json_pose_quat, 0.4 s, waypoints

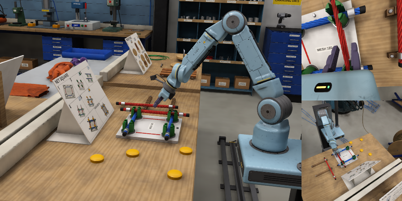R 585 -134 91, 58 -1 -82, -1 -100 0, 32. Camera 388 1426 616, 14 -94 -31, -99 -16 4
{"arm": {"position": [0.585, -0.134, 0.091], "rotation": [0.003, 0.953, -0.003, 0.303], "gripper": 0.032}}

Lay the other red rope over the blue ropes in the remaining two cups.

{"arm": {"position": [0.584, -0.239, 0.103], "rotation": [-0.004, 0.951, 0.007, 0.308]}}
